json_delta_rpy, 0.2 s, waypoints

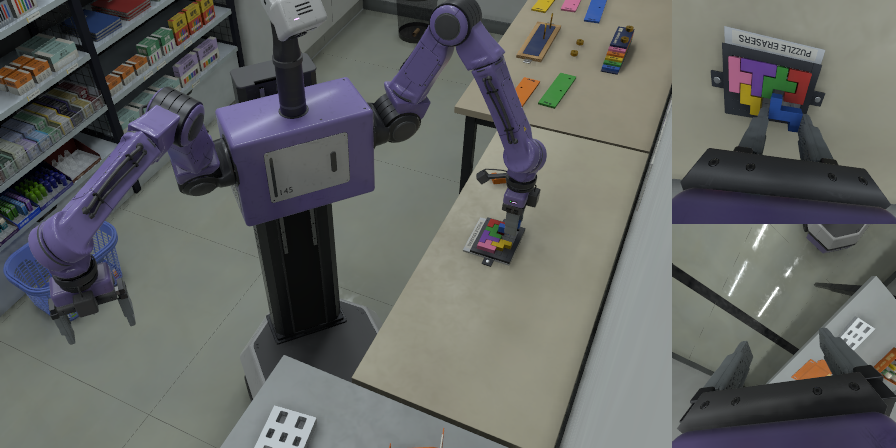R 471 -495 296, 0 0 -100, 0 100 0, 94. L 320 451 53, 0 0 -100, -68 73 0, 42. Base. Camera 1346 -319 1233, -70 21 -69, 34 94 -6

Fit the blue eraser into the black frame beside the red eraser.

{"right": {"position": {"x": 0.3, "y": -0.8, "z": -0.4}, "rotation": {"roll": 0.1, "pitch": -0.1, "yaw": 0.0}}, "left": {"position": {"x": -1.9, "y": 0.0, "z": -3.6}, "rotation": {"roll": 0.1, "pitch": 0.1, "yaw": -0.4}, "grip": 0.39}}
